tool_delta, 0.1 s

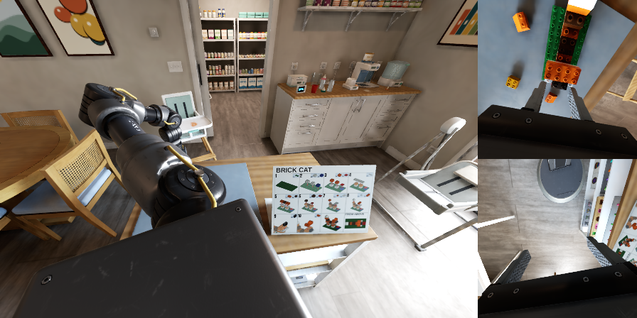R 340 321 -83, 0 100 0, -39 0 92, 110. L -302 562 624, 1 100 0, -33 0 94, 44. Base. Head 67 39. Camera 690, 0 63 78, 100 0 0

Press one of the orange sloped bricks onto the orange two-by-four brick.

R500499500500500500500 L504478481500500512496 B500500500
